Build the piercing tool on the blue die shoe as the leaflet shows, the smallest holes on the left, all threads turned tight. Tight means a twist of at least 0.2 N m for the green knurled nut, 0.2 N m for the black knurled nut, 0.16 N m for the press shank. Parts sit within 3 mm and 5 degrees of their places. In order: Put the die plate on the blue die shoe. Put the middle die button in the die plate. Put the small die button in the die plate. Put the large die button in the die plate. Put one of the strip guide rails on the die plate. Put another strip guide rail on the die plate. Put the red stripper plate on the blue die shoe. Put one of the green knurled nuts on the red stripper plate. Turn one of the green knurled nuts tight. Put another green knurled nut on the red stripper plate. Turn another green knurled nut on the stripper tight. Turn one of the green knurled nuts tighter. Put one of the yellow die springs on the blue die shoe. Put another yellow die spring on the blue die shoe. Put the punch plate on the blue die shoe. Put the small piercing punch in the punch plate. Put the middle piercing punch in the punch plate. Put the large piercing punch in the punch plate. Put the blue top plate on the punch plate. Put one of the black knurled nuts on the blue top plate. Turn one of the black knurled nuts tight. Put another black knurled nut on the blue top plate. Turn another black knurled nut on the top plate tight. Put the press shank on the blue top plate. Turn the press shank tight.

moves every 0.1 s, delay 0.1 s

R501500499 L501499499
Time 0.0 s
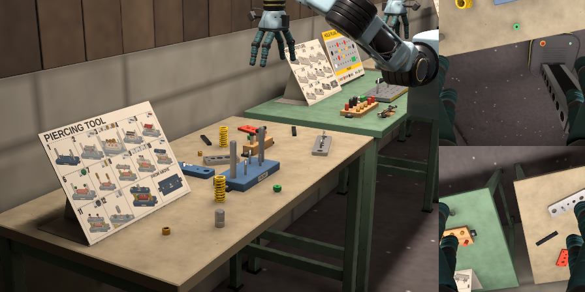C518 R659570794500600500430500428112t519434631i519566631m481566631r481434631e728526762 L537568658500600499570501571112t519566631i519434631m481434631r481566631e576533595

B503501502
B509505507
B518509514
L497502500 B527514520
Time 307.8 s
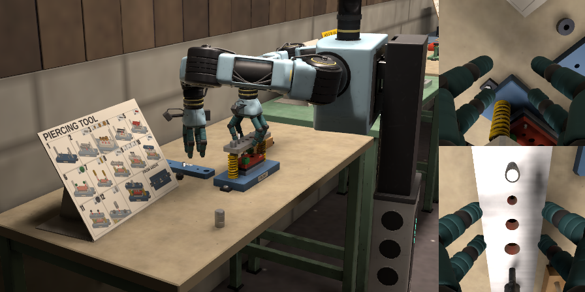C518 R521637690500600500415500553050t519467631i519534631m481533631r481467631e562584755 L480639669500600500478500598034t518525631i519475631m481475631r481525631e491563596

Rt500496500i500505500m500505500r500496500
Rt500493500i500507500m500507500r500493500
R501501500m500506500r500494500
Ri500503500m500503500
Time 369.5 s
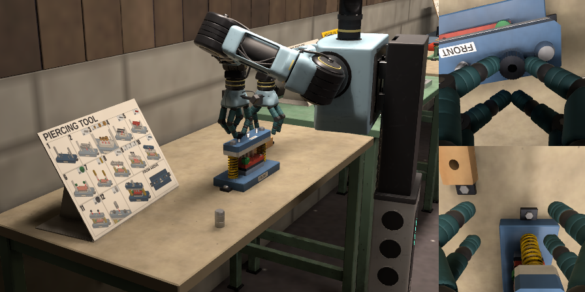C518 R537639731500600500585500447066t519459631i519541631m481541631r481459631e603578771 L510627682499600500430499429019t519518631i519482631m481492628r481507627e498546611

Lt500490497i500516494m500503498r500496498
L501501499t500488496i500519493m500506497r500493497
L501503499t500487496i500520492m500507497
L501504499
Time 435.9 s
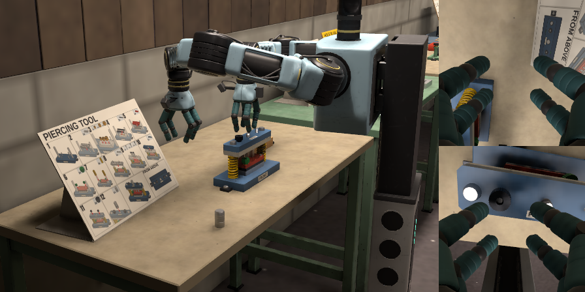C518 R519621681500600500539500592037t519472631i519525631m481523631r481477631e553576748 L470621651500600501409500542039t519527631i519472631m481473631r481527631e495552580

R525489569
R527495574t500501500m500501500e566496544
R528498575
R528500575
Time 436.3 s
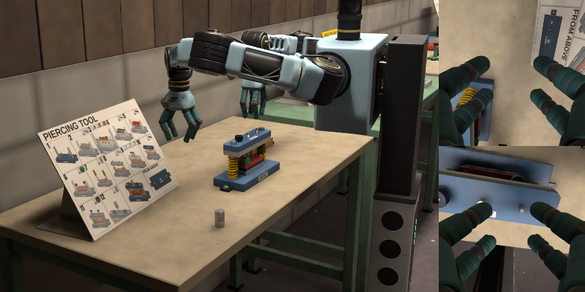C518 R527617703499600499539501592034t519474631i519525631m481524631r481475631e569574761 L470621651500600501409500542039t519527631i519472631m481473631r481527631e495552580

R527502571
R525505565
R520510550
R514514535
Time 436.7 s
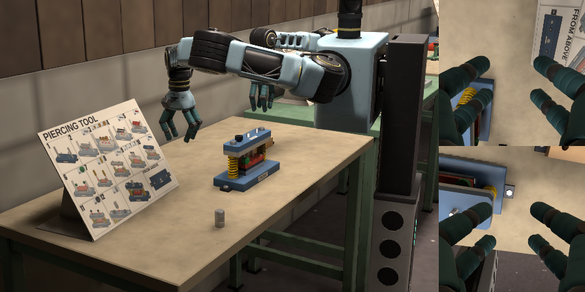C518 R534617722500600499539501592034t519475631i519525631m481525631r481475631e593573770 L471621651500600501409500542039t519527631i519472631m481473631r481527631e495552580

R508512519
hold
hold
hold
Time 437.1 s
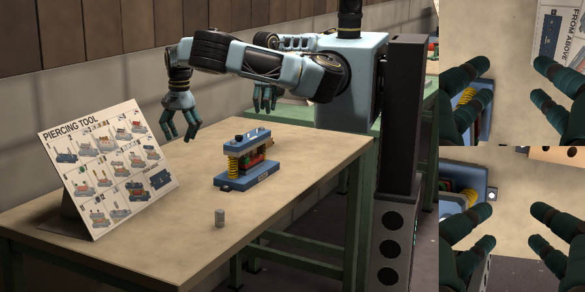C518 R537621731500600500539500592034t519475631i519525631m481525631r481475631e602573771 L471621651500600500409500542039t519527631i519472631m481473631r481527631e495552580

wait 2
R501496499e498496500 L501495499e500496502
R501489499e498489500 L501488499e500489502
R501480499e498482500 L501480499e500482501
R501471499e498477500 L501471499e500477501
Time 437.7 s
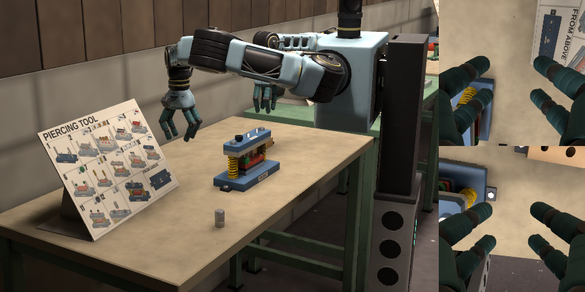C518 R537620732500600500539500592034t519475631i519525631m481525631r481475631e602572771 L470620651500600500409500542039t519527631i519472631m481473631r481527631e495550580

R501470499e498476500 L501470499e500475501
R501472499e498476500 L501472499e499476501
R501473499e498474500 L501473499e499474502
R501472499e499473500 L501472499e499473502
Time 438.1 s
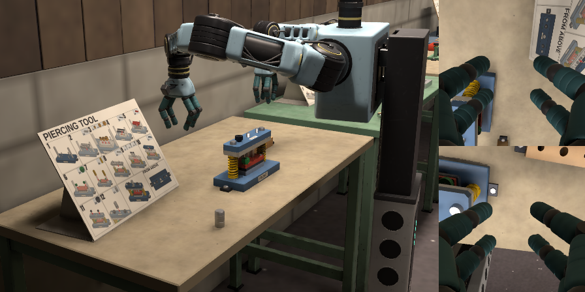C518 R537611731500600500539500592034t519475631i519525631m481525631r481475631e602565771 L471611651500600500409500542039t519527631i519472631m481473631r481527631e495543580

R501471499e499471500 L501471499e499472502
R501470499e499471500 L501470499e499471502
R501470499e499470500 L501470499e499471502
R501472500e499470500 L501472499e499471502
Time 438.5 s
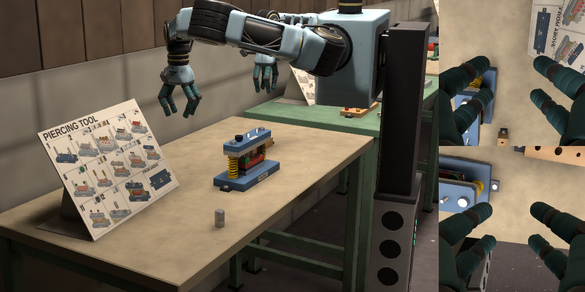C518 R537602731500600500539500592034t519475631i519525631m481525631r481475631e602556771 L471602651500600500409500542039t519527631i519472631m481473631r481527631e495534580

R501477500e499472500 L501477499e499473503
R501485500e499481500 L501485499e499481503
R501492499 Le499491502
hold
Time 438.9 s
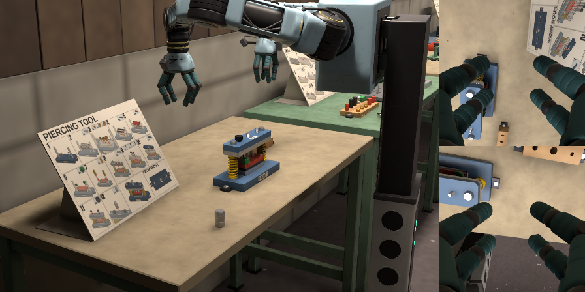C518 R537595732500600500539500592034t519475631i519525631m481525631r481475631e602547771 L471594651500600500409500542039t519527631i519472631m481473631r481527631e495525580

hold
hold
hold
B500502497
B500506489
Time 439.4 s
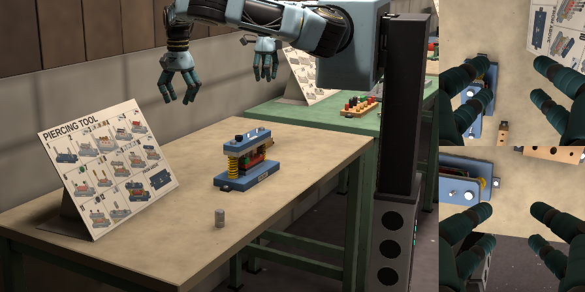C518 R537594732500600500539500592034t519475631i519525631m481525631r481475631e602546771 L471594651500600500409500542039t519527631i519472631m481473631r481527631e495524580

B500512478
B500519468
B501525458
B501529450
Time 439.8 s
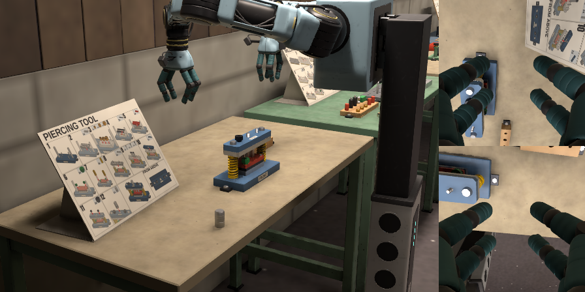C518 R540594732500600500543500590034t519475631i519525631m481525631r481475631e608546766 L470594654500600500411500546039t519527631i519472631m481473631r481527631e490524581

B502533442
B502537435
B502541428
B502544424
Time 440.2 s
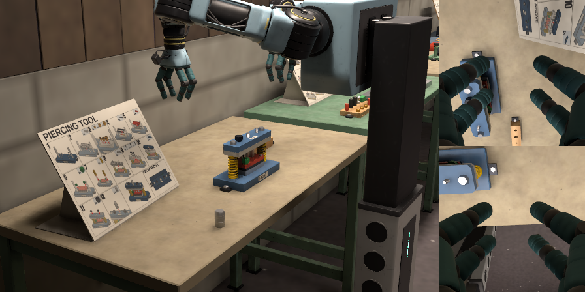C518 R551594727500600500559500581034t519475631i519525631m481525631r481475631e623546750 L467594664500600500421500562039t519527631i519472631m481473631r481527631e475524588

B503545421
B503546420
B503547419
B503546420
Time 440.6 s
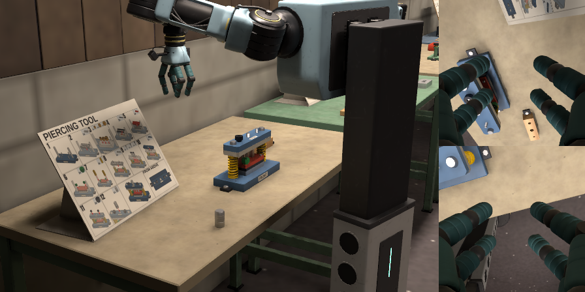C518 R561594719500600500574500567034t519475631i519525631m481525631r481475631e638546725 L467594675500600500436500576039t519527631i519472631m481473631r481527631e457524602

B503544423
B503542427
B503540431
B502536437
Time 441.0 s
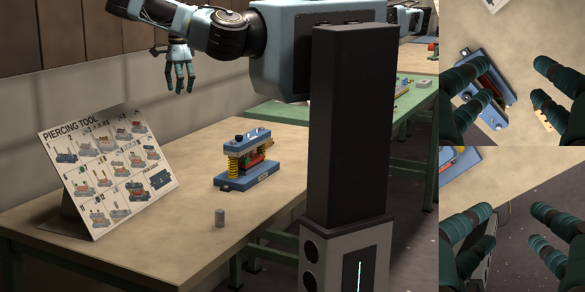C518 R572594708500600500589500546034t519475631i519525631m481525631r481475631e647546697 L469594689500600500458500591039t519527631i519472631m481473631r481527631e442524619

B501531445
B501526454
B501522463
B500516472
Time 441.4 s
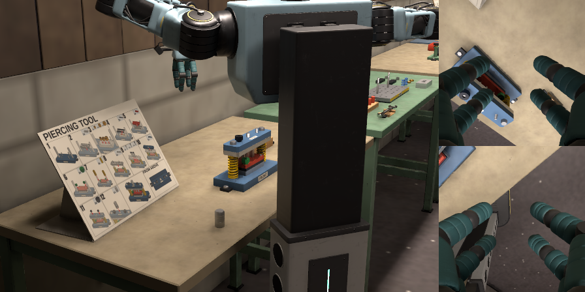C518 R577594699500600500595500530034t519475631i519525631m481525631r481475631e649546675 L472594698500600500473500596039t519527631i519472631m481473631r481527631e434524633

B500510483
B500504493
hold
hold
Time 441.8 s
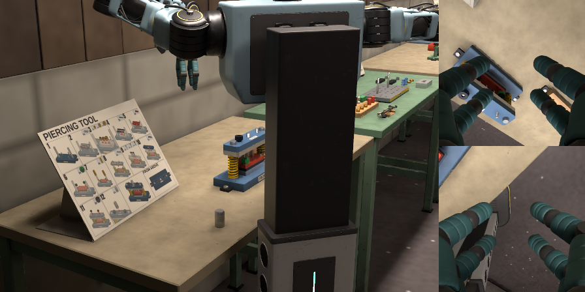C518 R578594696500600500597500525034t519475631i519525631m481525631r481475631e649546668 L474594700500600500479500598039t519527631i519472631m481473631r481527631e432524638

hold
hold
hold
hold
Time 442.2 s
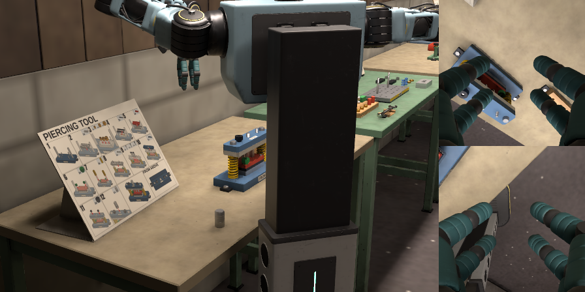C518 R579594696500600500597500525034t519475631i519525631m481525631r481475631e649546668 L474594701500600500479500598039t519527631i519472631m481473631r481527631e432524638

Le507486501
Le514472501
Le522460501
Le527457501
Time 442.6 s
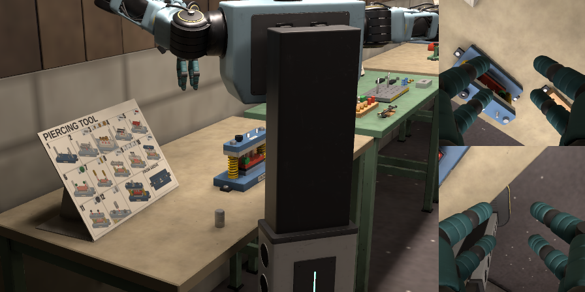C518 R578594696500600500597500525034t519475631i519525631m481525631r481475631e649546668 L474594701500600500479500598039t519527631i519472631m481473631r481527631e433521638

Le532457502
Le536459502
Le534467502
hold
